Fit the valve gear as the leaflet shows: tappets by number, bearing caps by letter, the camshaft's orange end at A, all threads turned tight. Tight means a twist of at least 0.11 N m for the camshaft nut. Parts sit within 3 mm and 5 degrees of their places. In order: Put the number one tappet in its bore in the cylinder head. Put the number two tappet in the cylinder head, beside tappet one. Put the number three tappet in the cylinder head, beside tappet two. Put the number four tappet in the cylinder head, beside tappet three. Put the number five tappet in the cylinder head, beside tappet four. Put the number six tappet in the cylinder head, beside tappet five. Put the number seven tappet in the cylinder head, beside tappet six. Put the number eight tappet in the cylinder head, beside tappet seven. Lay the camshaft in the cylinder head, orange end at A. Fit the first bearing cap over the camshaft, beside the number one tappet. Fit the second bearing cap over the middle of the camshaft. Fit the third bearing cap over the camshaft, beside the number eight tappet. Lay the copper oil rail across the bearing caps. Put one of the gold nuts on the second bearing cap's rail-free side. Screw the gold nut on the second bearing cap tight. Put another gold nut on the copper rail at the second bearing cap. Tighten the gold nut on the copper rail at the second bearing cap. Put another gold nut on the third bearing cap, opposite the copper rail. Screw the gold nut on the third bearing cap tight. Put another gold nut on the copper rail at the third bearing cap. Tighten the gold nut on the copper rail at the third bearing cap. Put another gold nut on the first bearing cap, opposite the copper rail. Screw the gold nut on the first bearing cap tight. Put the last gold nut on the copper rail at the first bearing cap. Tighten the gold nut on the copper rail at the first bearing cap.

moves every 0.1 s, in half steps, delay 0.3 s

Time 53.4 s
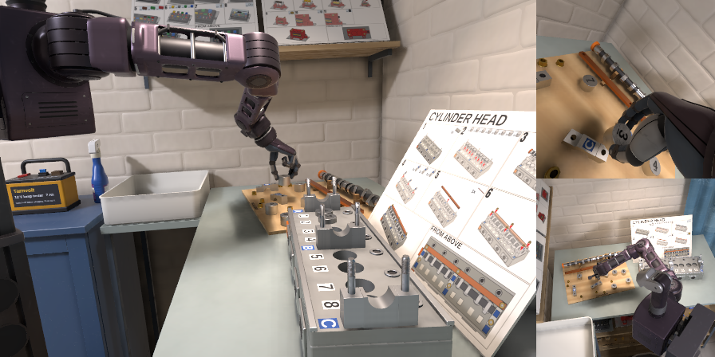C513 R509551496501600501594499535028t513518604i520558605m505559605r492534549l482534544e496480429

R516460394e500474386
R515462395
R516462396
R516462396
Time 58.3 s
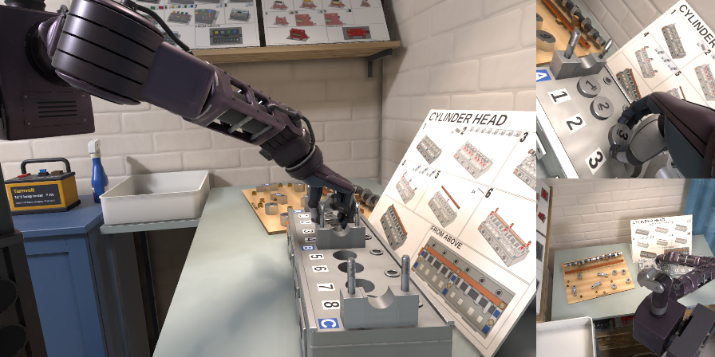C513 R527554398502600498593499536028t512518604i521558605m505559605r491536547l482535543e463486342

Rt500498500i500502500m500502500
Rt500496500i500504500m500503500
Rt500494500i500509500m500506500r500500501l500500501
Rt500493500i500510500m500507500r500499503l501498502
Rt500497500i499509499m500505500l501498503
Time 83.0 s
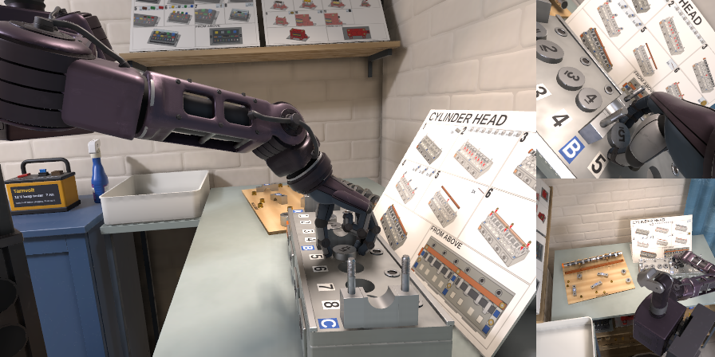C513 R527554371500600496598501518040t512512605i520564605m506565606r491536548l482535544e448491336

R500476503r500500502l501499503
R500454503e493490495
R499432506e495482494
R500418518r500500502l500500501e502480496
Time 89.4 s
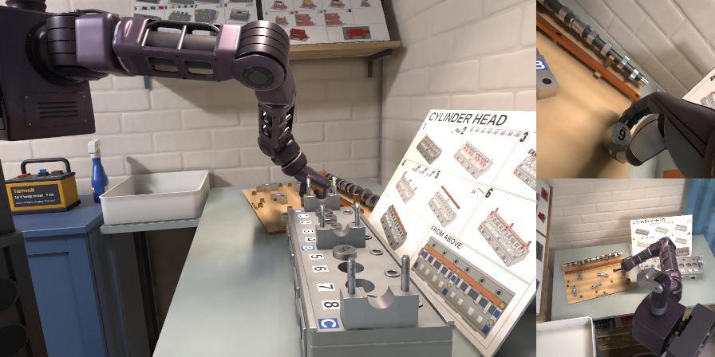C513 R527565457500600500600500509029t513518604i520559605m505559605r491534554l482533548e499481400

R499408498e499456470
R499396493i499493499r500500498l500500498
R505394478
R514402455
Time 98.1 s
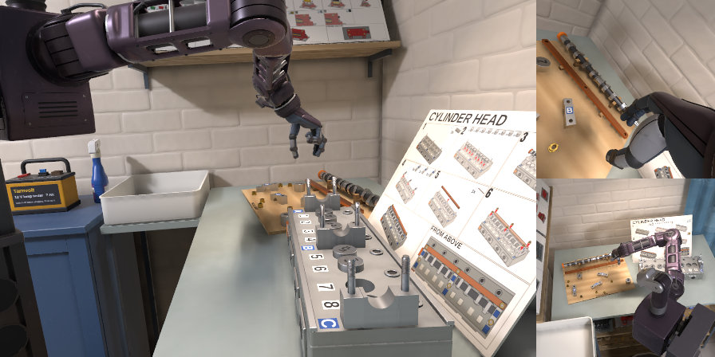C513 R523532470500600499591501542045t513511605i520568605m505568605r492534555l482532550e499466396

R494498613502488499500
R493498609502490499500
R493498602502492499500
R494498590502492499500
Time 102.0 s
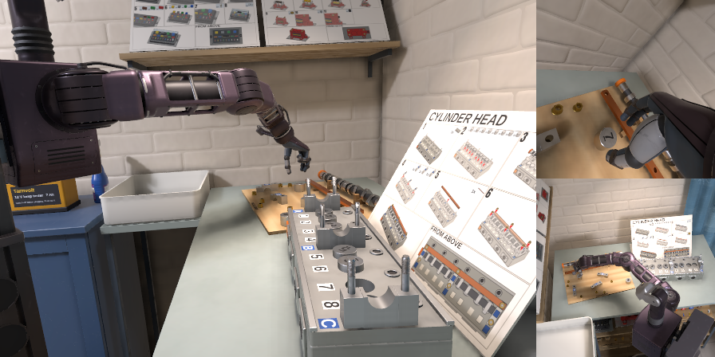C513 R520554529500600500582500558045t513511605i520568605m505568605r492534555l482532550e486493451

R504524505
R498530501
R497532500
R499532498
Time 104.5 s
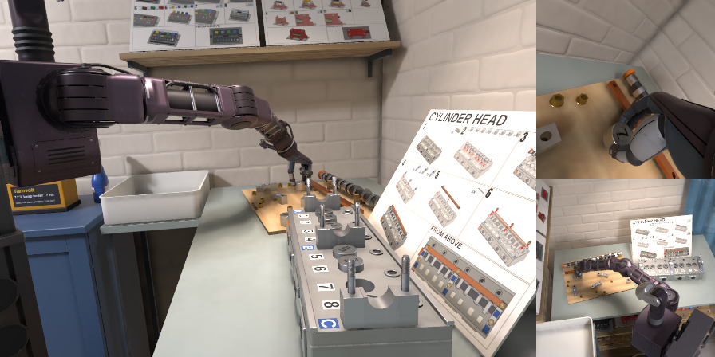C513 R522563531500600500582500558028t513518604i520559605m505559605r492534552l483533548e482501455

R501418435500506500500r500500498l500500498
R499440408500508500500
R499462392498508501500
R501476388498508501500r500501498l500501499
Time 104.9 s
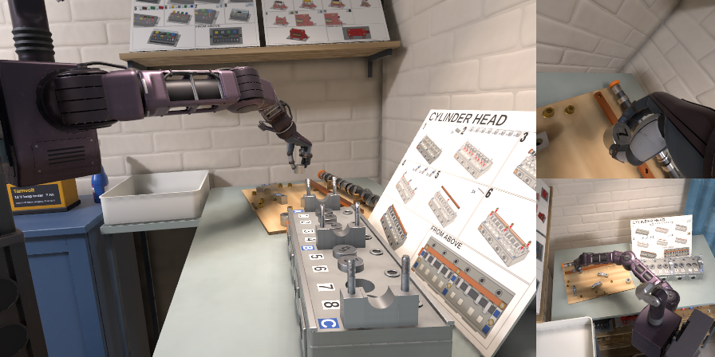C513 R522547527501600500583500556028t513518604i520559605m505559605r492534550l482533545e487490448

R502482385498510501500
R502484385498510501500e518484392
R500484386498508501500e511490393
R499484385498508501500r499501499l500501499e504496388
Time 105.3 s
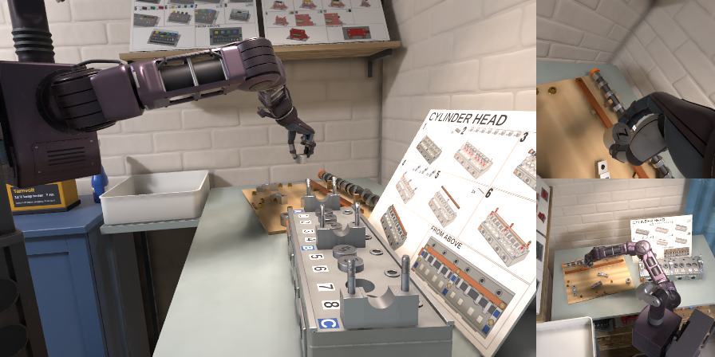C513 R523538507501600500586499552028t513518604i520559605m505559605r492534548l482533544e496481427

R500484383498510501500
R502482385498510501500
R502482385498510501500
R502484385498510501500
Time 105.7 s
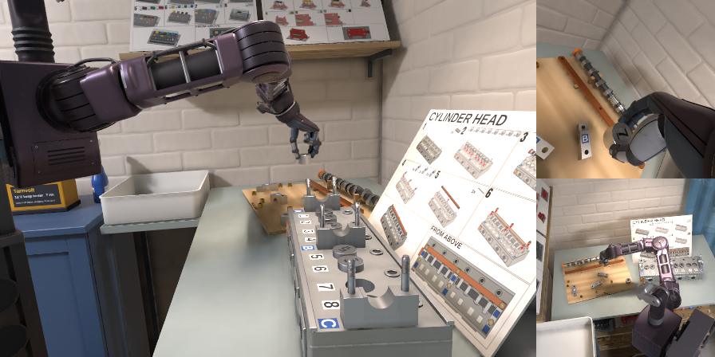C513 R523535483501600500589499546028t513518604i520559605m505559605r492535547l482534543e498479405

R502484385498508501500
R502484385498508501500
R500486402498508501500
R500490433498506501500
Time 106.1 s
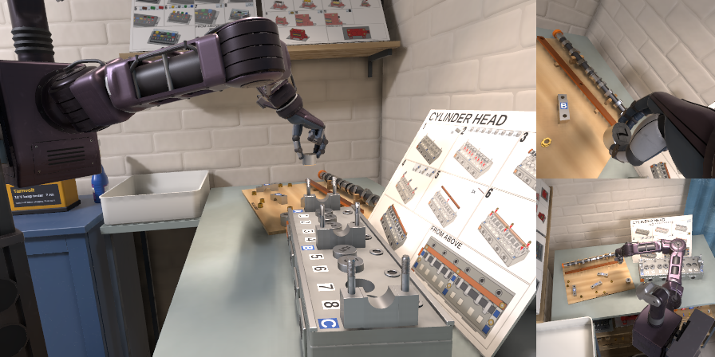C513 R524531460501600500592499540028t513518604i520559605m505559605r491536547l482535542e495483382

R500494456498504501500
R499496464
R499494464498502501500
R499494464500504500500
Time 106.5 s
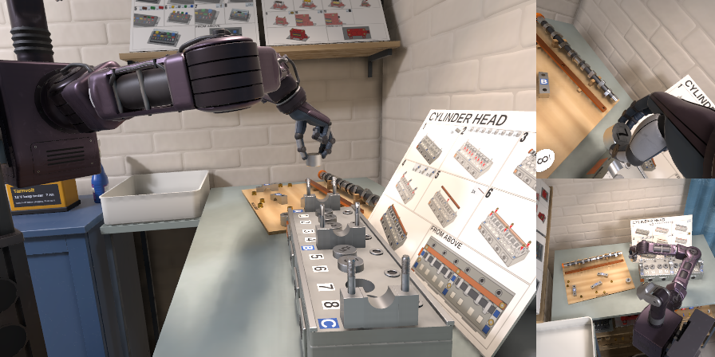C513 R524528440500600501594499535028t513518604i520559605m505559605r491536547l482535542e488491365

R501492450500506500500
R502488421499506498500e457516447
R500484396497508500500
R500482386498510501500
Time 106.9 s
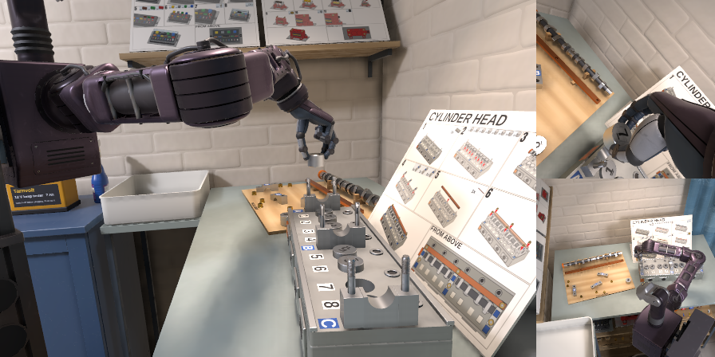C513 R525528432500600500594500533028t513518604i520559605m505559605r491536547l482535542e484495359

R501482388500510500500
R502482389500508500500
R502484389498508501500
R502484389498510501500
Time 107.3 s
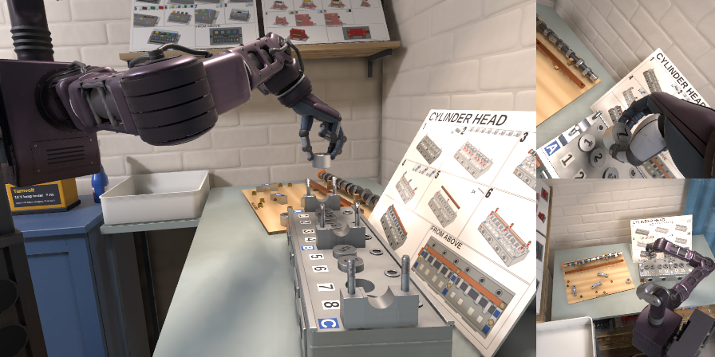C513 R525525413500600500596500528028t513518604i520559605m505559605r491536547l482535542e473498348

R502482389499510498500
R502482389499508498500
R504482391498508501500t502515497
R504484388498510501500
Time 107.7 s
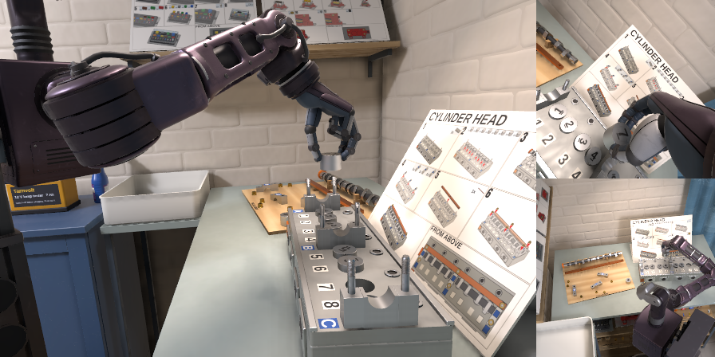C513 R526521389500600500598500522028t513518604i520559605m505559605r491536547l482535542e459502339

R502498392499510498500
R503524402499510498500
R502550421497508500500e445434478
R502576455e449398482
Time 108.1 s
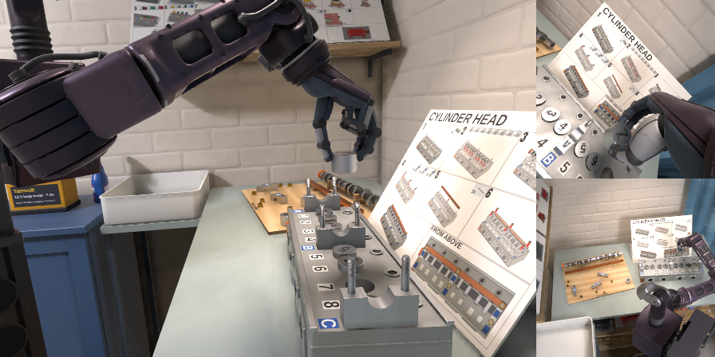C513 R527518365500600500599500516028t513518604i520559605m505559605r491536547l482535542e450502334

R498586481499504498500
R499584498502502499500
R501576504
R499562506
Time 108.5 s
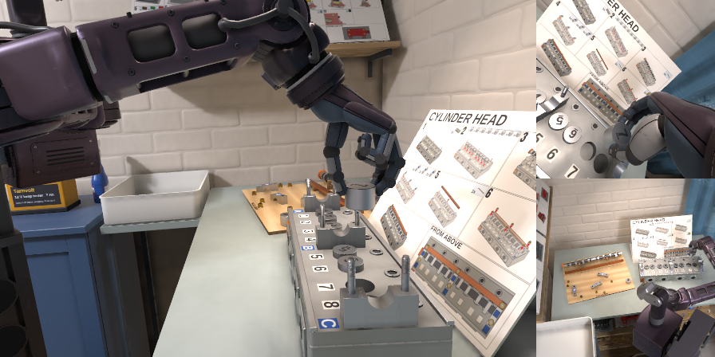C513 R527528349499600499599501511028t513518604i520559605m505559605r491536547l482535542e440492331

R498548504
R498536504
R499524506
hold
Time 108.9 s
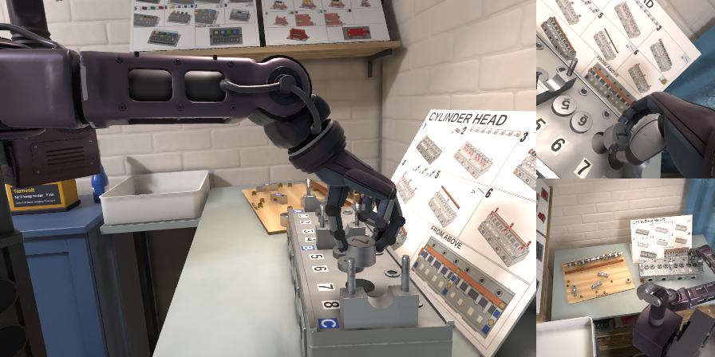C513 R527544348500600500599500510028t513518604i520559605m505559605r491536547l482535542e439494330

hold
R498498501
hold
hold
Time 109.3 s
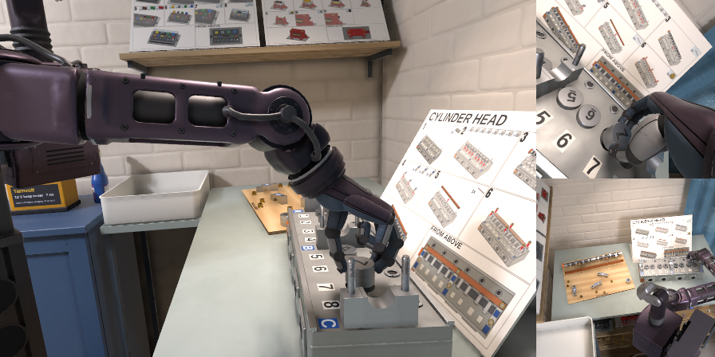C513 R527549348500600500599500510028t513518604i520559605m505559605r491536547l482535542e439496331

R501500504497500500500
R499502506494502499500
R499506506
R500510503
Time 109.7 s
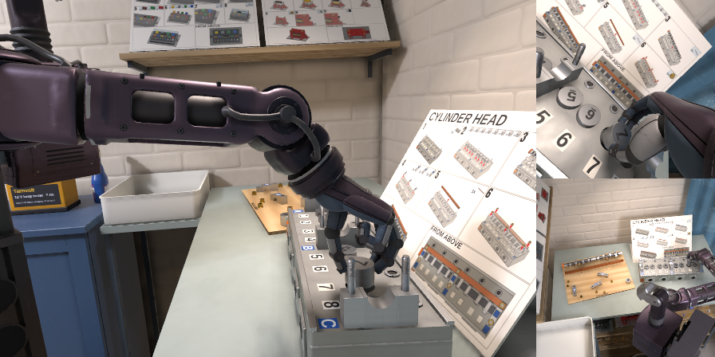C513 R527549348500600500599500510028t513518604i520559605m505559605r491536547l482535542e439496331

R500510503
R500510503
R500512503
R498514501
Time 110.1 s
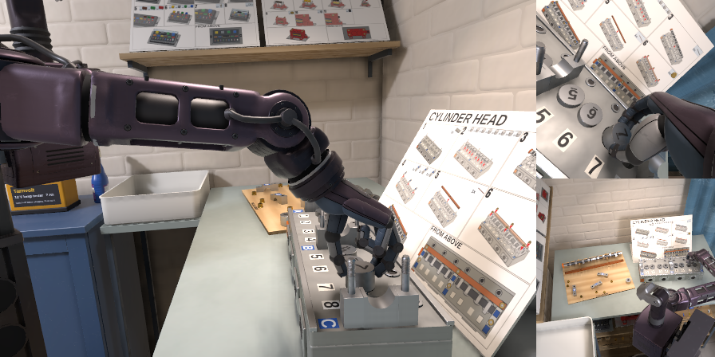C513 R527551348500600497600500509028t513518604i520559605m505559605r491536547l482535542e440496331

R500512503
R500508503t499515496
R500504503
hold
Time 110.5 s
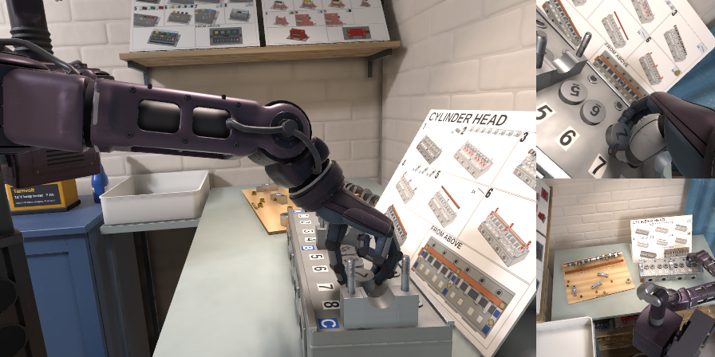C513 R527553348500600497600500509028t514518605i520559605m505559605r491536547l482535542e440497331

hold
R500500503
hold
hold
hold
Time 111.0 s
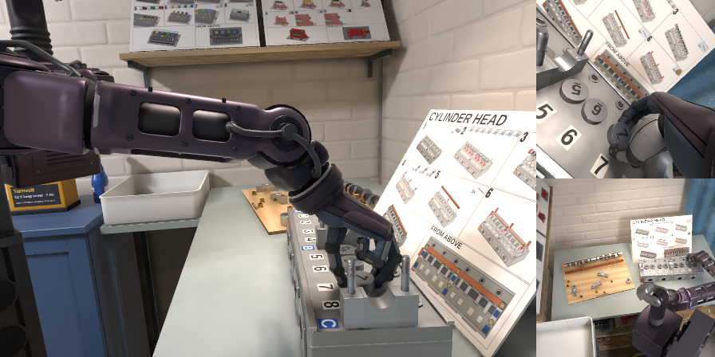C513 R527554348500600498600500509028t513518604i520559605m505559605r491536547l482535542e440497331

R500498503
hold
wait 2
R500500503t501514497
Rt500506499i499497499m500497499
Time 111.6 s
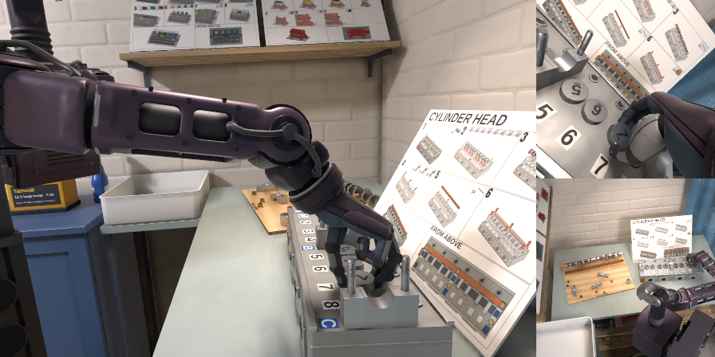C513 R527554349500600498600500509028t513518604i520559605m505559605r491536547l482535542e440497331

Rt500499500i500501500m500501500
Rt500497500i500503500m500503500
Rt500496500i500505500m500504500
Rt500493500i500508500m500508500r500500502l500499501
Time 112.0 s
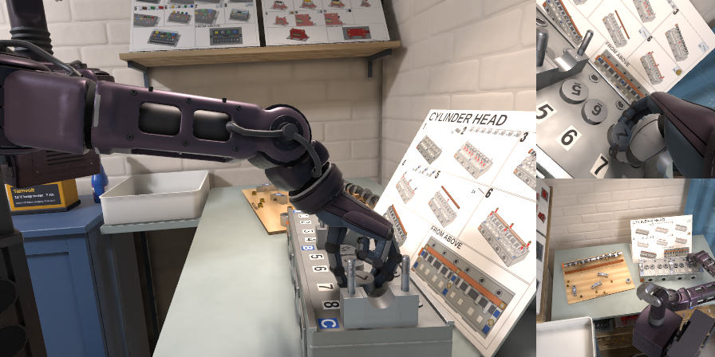C513 R527554349500600498600500509029t513518604i520559605m505559605r491536547l482535542e440497331

Ri500508500r500499503l500498504
Rt500497500i500507500r500498506l500499503
R500498503i500503500r500499503l501499505
R500488503i500499500r500500502
